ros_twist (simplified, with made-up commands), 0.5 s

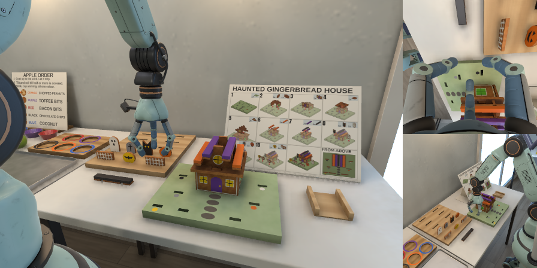R 386 5 118, -6 3 -100, 82 -57 -6, 52, tips 0 -34 146, 30 17 146, -30 17 146. Base. Camera -130 -293 373, 90 27 -34, 28 -96 -2

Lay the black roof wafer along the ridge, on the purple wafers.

twist: {linear: {x: -0.020, y: 0.214, z: -0.096}, angular: {x: -0.01, y: 0.00, z: 0.92}}
gripper: {position: 0.053}
thumb: {thumb_x: 0.000, thumb_y: 0.000, thumb_z: 0.000}
index: {index_x: 0.000, index_y: 0.000, index_z: 0.000}
middle: {middle_x: 0.000, middle_y: 0.000, middle_z: 0.000}
cmd_vel: {linear: {x: 0.000, y: 0.000}, angular: {z: 0.000}}
